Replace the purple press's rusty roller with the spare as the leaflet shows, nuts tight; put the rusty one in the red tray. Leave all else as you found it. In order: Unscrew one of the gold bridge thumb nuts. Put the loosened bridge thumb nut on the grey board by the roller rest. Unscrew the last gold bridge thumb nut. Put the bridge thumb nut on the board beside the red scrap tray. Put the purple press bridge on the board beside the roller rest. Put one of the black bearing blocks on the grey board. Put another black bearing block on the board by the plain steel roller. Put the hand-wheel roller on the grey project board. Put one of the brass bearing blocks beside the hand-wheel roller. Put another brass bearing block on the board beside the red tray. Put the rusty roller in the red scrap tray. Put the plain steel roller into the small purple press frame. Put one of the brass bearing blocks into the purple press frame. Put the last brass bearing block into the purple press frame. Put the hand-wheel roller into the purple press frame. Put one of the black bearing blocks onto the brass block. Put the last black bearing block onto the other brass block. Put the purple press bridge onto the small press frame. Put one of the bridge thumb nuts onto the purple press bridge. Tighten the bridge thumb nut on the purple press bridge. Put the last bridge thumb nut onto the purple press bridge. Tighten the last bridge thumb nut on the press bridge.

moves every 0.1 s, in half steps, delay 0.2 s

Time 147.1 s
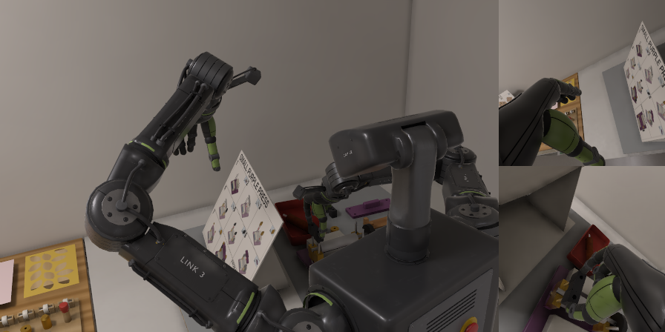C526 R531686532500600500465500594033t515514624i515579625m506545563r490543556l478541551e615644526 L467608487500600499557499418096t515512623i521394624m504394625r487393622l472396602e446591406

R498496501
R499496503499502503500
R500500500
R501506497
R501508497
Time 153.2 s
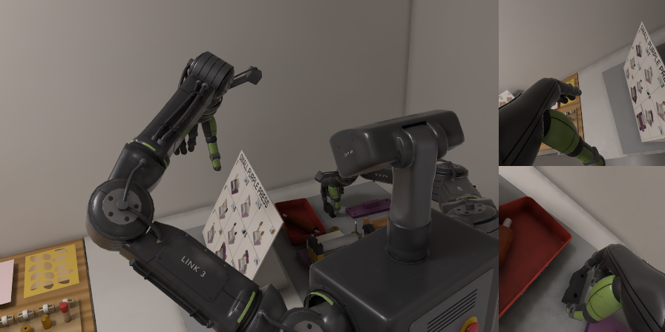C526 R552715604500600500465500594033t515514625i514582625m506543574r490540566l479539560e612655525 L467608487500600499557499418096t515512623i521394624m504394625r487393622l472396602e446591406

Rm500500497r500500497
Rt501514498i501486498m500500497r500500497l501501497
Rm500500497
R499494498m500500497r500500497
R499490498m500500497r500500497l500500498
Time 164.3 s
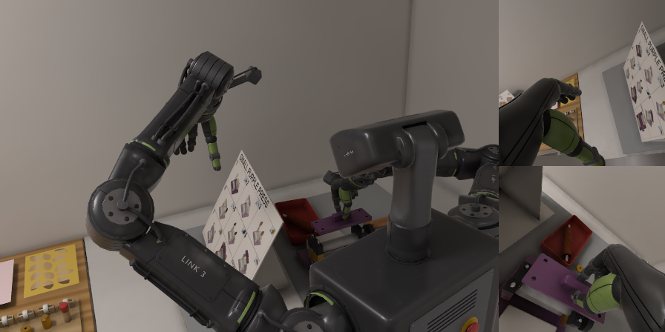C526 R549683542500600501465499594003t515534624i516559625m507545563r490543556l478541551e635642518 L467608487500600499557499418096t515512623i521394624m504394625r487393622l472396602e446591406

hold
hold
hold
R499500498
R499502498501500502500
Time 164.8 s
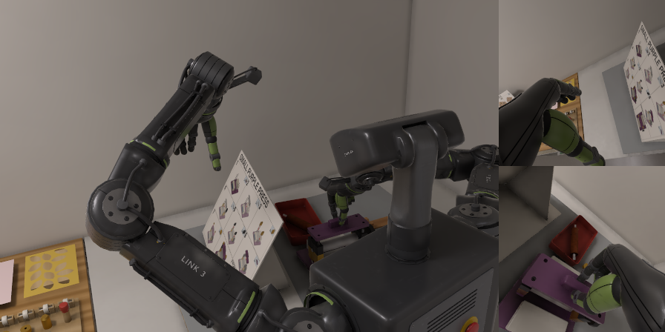C526 R547684538500600500465500594003t515534624i516559625m507545563r490543556l478541551e632643519 L467608487500600499557499418096t515512623i521394624m504394625r487393622l472396602e446591406

R499504498
R499504498
R501504497
R501504497
R500506496
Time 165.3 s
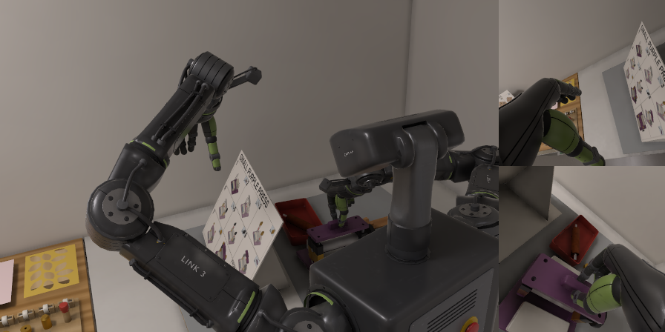C526 R547686538499600500465499594003t515534624i516559625m507545563r490543556l478541551e633643519 L467608487500600499557499418096t515512623i521394624m504394625r487393622l472396602e446591406

R498506496
hold
hold
hold
R501498497
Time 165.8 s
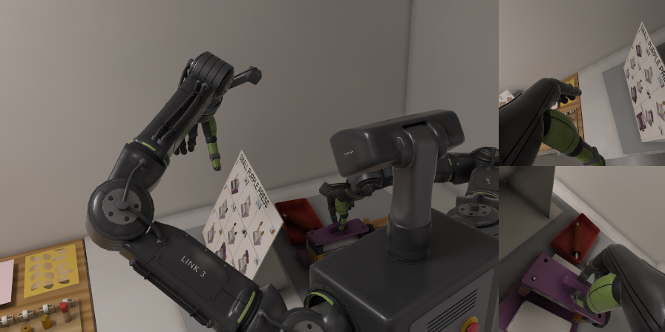C526 R547688538499600500465499594003t515534624i516559625m507545563r490543556l478541551e633644519 L467608487500600499557499418096t515512623i521394624m504394625r487393622l472396602e446591406

R501502497t501513496i502487496
R501504497t501505499i501496499
R499502498t500499500i500501500
Rt500497500i500503500
Rt500495500i499504500
R500498496
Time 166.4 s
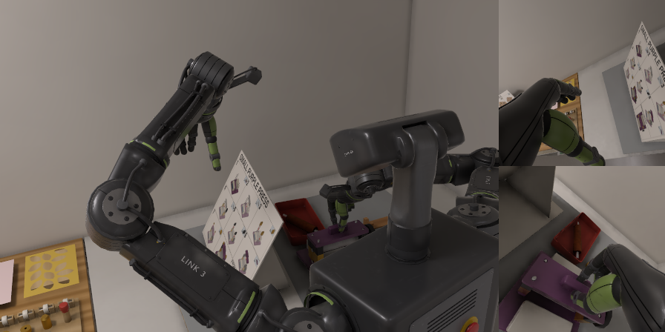C526 R547690538499600500465499594005t515533625i516560626m507545563r490543556l478541551e633645519 L467608487500600499557499418096t515512623i521394624m504394625r487393622l472396602e446591406

Rt500498500i499503500m500500502r500499502l500499502
R501494497m500498504r500498504l500499503
R501476497m500497506r500497505
R500456500t500496500i500505500m500499506r500499506l501499505
R500456515
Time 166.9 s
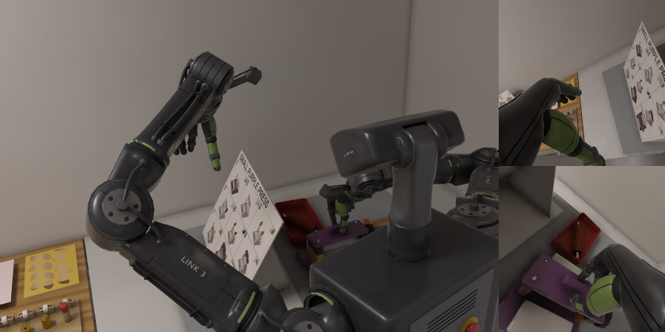C526 R547689538499600500465499594011t515528624i515565626m507544565r490542558l478541553e633645519 L467608487500600499557499418096t515512623i521394624m504394625r487393622l472396602e446591406

R504470536t500496500m500500503r500500504l500500503
R507484563m499500502l500500502
R509494582m499500502r500500502
R508498574m500500502
R505504553502500499500m500500502r500500501l500500501
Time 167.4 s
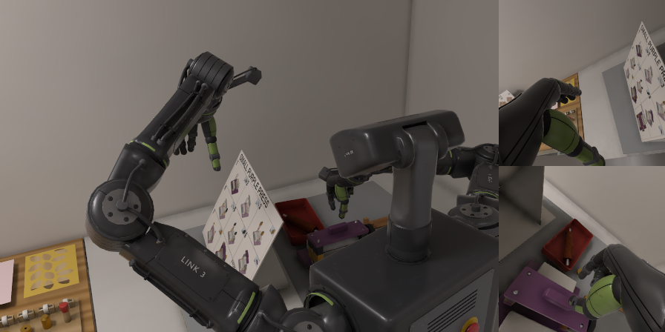C526 R547681546499600500465499594017t515524624i515570626m507543571r490540565l478540558e633642519 L467608487500600499557499418096t515512623i521394624m504394625r487393622l472396602e446591406

R504524542m500501502
R504548542
R505566548500500500500
R506578555
R504584556
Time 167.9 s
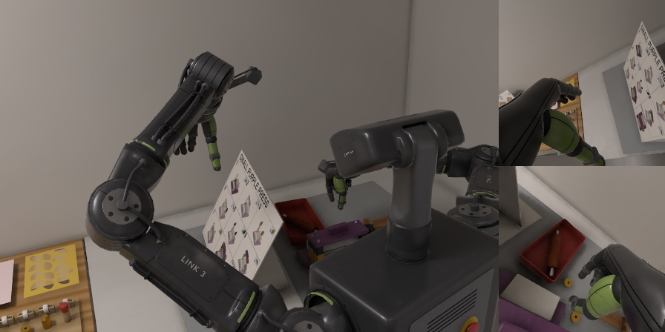C526 R549687563500600500465500594018t515524624i515570626m506543574r490541566l478540559e632644519 L467608487500600499557499418096t515512623i521394624m504394625r487393622l472396602e446591406

R505582548
R503570530
R501554511e488512503
R500528500
R499504498
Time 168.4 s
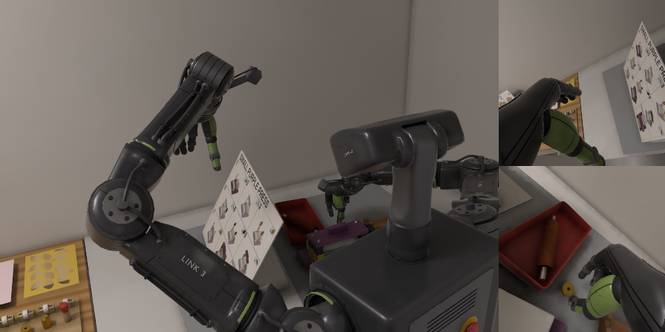C526 R551709576500600499465501594018t515524624i515570626m506544574r490541566l478540559e629651520 L467608487500600499557499418096t515512623i521394624m504394625r487393622l472396602e446591406

hold
hold
R499512498
R499526498t500506500i500493500
R499522498t500510500
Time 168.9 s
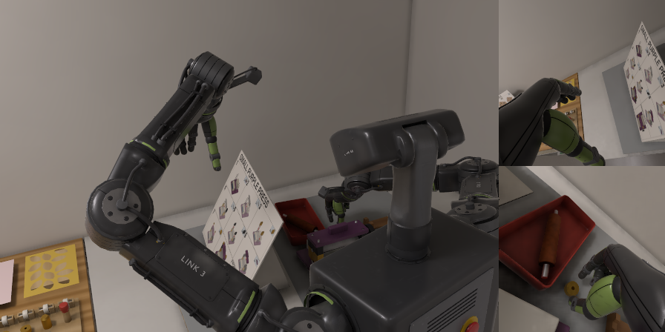C526 R551713577500600500465500594018t515524624i515570626m506544574r490540566l478540559e628652520 L467608487500600499557499418096t515512623i521394624m504394625r487393622l472396602e446591406

R499512498t500505500i500493499
Rt500500499i500495499
Rt501504498i501493498m500500499
Rt501509497i502489497m500500497r500500497l501500498
Rt501513497i502488497
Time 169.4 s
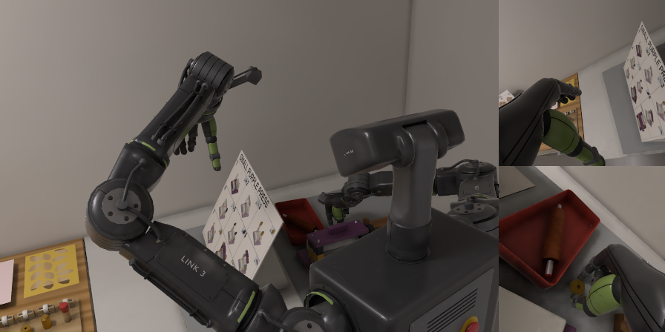C526 R551717577500600500465500594011t515528624i515564626m506544574r490540566l478540559e627653520 L467608487500600499557499418096t515512623i521394624m504394625r487393622l472396602e446591406

Rm500500497r500500497l501500497
Rm500500497r500500497
Rm500500497r500500497l501500498
R501494497t501511497m500500497r500500497l500500498
R501490497
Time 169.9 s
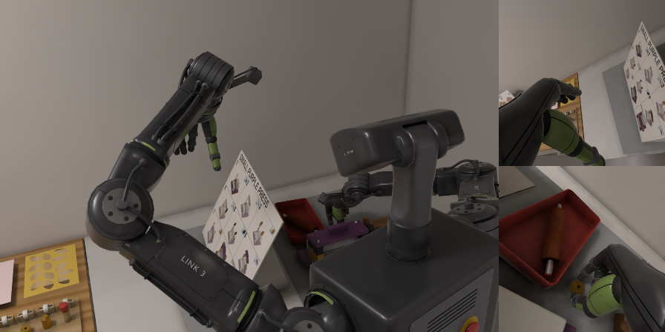C526 R551718577500600500465500594009t515529624i515563626m506544570r490540562l479540556e627653520 L467608487500600499557499418096t515512623i521394624m504394625r487393622l472396602e446591406

R499486498m500500497r500500497l500500498
R497478495
R494456483500494500500m500500497r500501497l500501498
R489432468500486500500
R483418449502480499500m500500497l500501498
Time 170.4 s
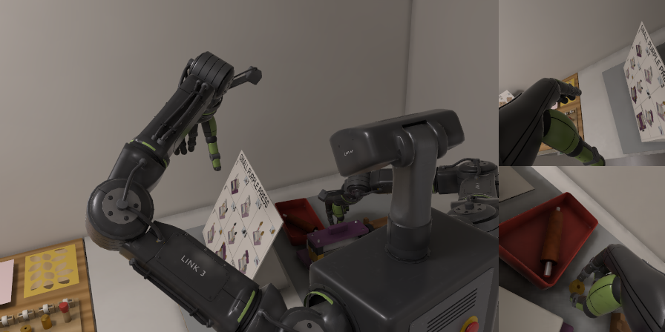C526 R551714576500600500465500594009t515529624i515563626m506544566r490540558l479540553e628653520 L467608487500600499557499418096t515512623i521394624m504394625r487393622l472396602e446591406

R478416438502474499500m500501498r499501499
R475418432500472500500
R477418431497472499500
R475426428499470498500r500502499l500501500
R472434425500468500500
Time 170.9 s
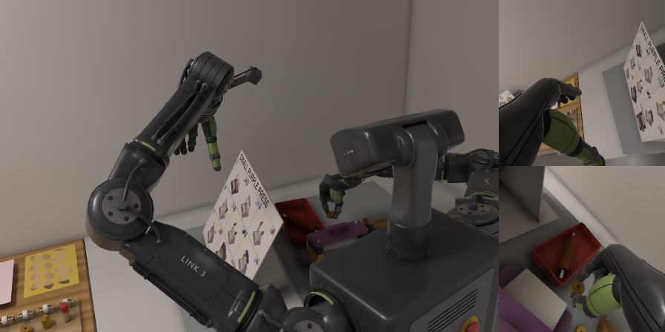C526 R545693562500600501445499584010t515529624i515563626m507545563r490542556l478541551e632646519 L467608487500600499557499418096t515512623i521394624m504394625r487393622l472396602e446591406

R471456419498466501500
R469476415498464501500
R468486413500462500500
R469490415500464500500
R478502433500472500500
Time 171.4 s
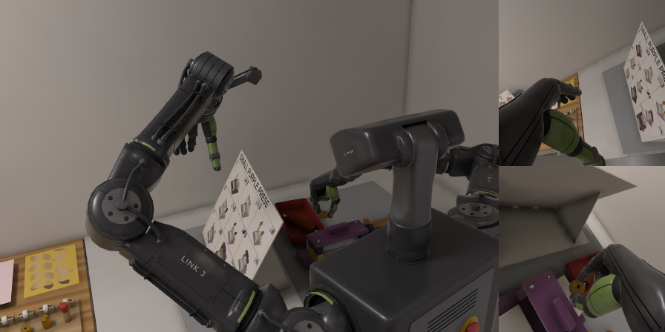C526 R537681541500600500422500562010t515529624i515563626m507545563r490543556l478542551e633642519 L467608487500600499557499418096t515512623i521394624m504394625r487393622l472396602e446591406

R486516456498482501500
R492532477498492501500
R497540488e500506500
R499528494e502504499
R501506497500500500500
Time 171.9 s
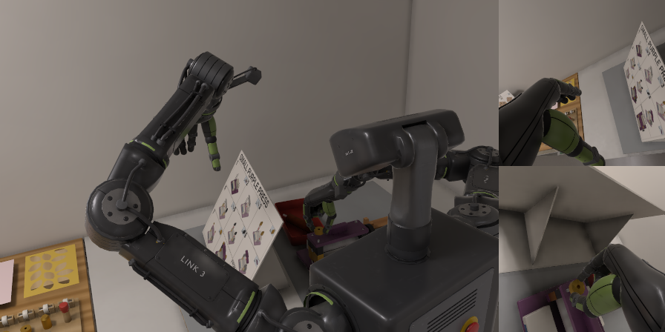C526 R532686528500600500411500547010t515529624i515563626m507545563r490543556l478542551e630644520 L467608487500600499557499418096t515512623i521394624m504394625r487393622l472396602e446591406

hold
hold
R499498498
R498500501
R496504502
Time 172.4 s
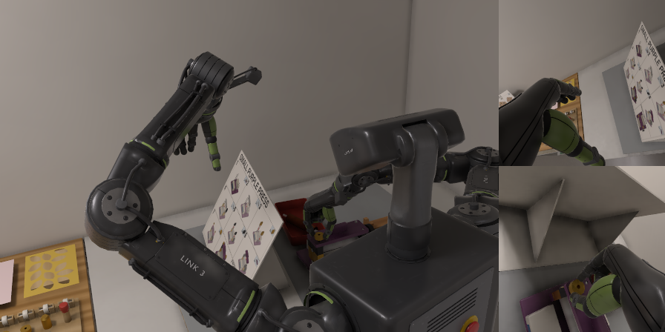C526 R533688528500600500411500546010t515529624i515563626m507545563r490543556l478542551e631644520 L467608487500600499557499418096t515512623i521394624m504394625r487393622l472396602e445591406

R498506501
R501506497
R501504497
R499504498
R499498498
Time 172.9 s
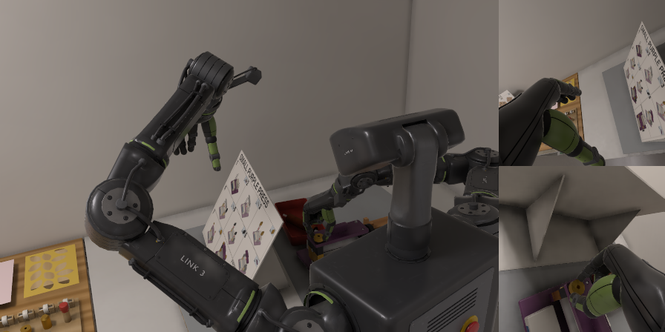C526 R532690528500600500411500546010t515529624i515563626m507545563r490543556l478542551e630645520 L467608487500600499557499418096t515512623i521394624m504394625r487393622l472396602e445591406

hold
hold
R501498497
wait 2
R501498497499538498500
R501500497499578498500
